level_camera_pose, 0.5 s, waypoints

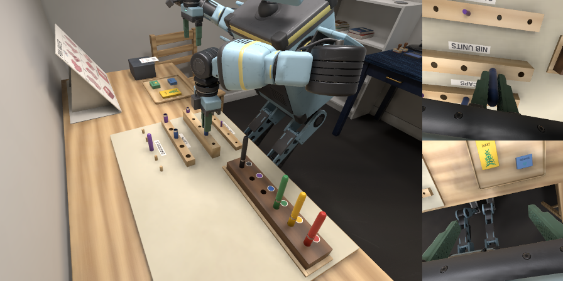R -72 290 1035, 0 100 0, -47 0 88, 110. L -6 444 623, -1 100 0, 36 0 -93, 14. Base. Camera 534, 1 63 78, 100 -2 0
R482572509500600500453500588110 L499611406499600500536500407014 B500500500

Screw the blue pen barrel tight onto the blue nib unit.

L499614406500600501448500415000
